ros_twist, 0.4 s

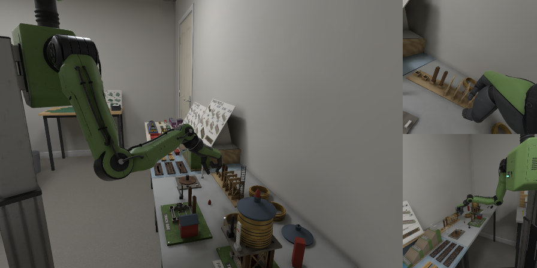R 508 -340 131, 17 0 -99, 83 -54 15, 12, tips 15 28 124, 15 66 125, 6 43 74, -10 40 66. Base. Camera -147 -915 524, 69 68 -26, 71 -70 3

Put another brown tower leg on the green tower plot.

twist: {linear: {x: 0.214, y: 0.087, z: -0.002}, angular: {x: 0.15, y: 0.08, z: 0.10}}
gripper: {position: 0.012}
thumb: {thumb_x: 0.000, thumb_y: 0.000, thumb_z: 0.000}
index: {index_x: 0.000, index_y: 0.000, index_z: 0.000}
middle: {middle_x: 0.000, middle_y: 0.000, middle_z: 0.000}
ring: {ring_x: 0.000, ring_y: 0.000, ring_z: 0.000}
cmd_vel: {linear: {x: 0.000, y: 0.000}, angular: {z: 0.000}}
